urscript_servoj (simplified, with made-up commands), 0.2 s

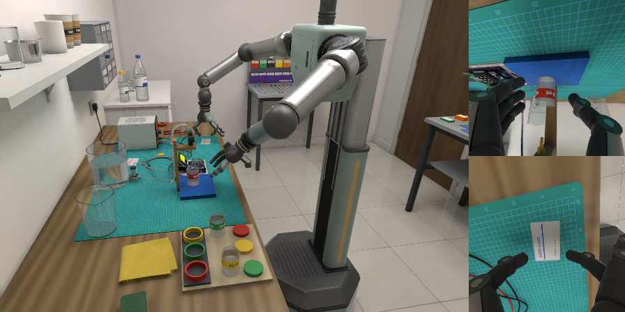R joints 69 62 -101 75 -59 -2 -71, 486 -503 42, 0 0 -100, -99 12 0, 55, tips 0 -37 134, 23 103 129, 0 36 136, -23 99 132. L joints 63 33 -116 114 1 -68 11, 492 36 95, 69 -18 -70, 24 97 -1, 69, tips 0 44 145, 23 -42 146, 0 -43 147, -23 -43 146. Torso joints 811. Base. Camera 613 1211 710, -15 -89 -42, -99 17 1
right: servoj([1.2017, 1.0904, -1.7554, 1.3009, -1.0308, -0.0337, -1.2313])
right: rq_move(143)
right: set_thumb([0.000, -0.037, 0.134])
right: set_index([0.023, 0.103, 0.129])
right: set_middle([0.000, 0.036, 0.136])
right: set_ring([-0.023, 0.099, 0.132])
left: servoj([1.1008, 0.5719, -2.0288, 1.9964, 0.0225, -1.1865, 0.1972])
left: rq_move(115)
left: set_thumb([0.000, 0.044, 0.145])
left: set_index([0.023, -0.042, 0.146])
left: set_middle([0.000, -0.043, 0.147])
left: set_ring([-0.023, -0.043, 0.146])
set_torso([0.811])
set_base([0.000, 0.000, 0.0000])

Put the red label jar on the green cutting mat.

right: rq_move(142)
right: set_thumb([0.000, -0.038, 0.134])
right: set_middle([0.000, 0.036, 0.135])
right: set_ring([-0.023, 0.103, 0.129])
left: servoj([1.0921, 0.5680, -2.0122, 1.9761, 0.0083, -1.1724, 0.1987])
left: set_ring([-0.023, -0.042, 0.146])
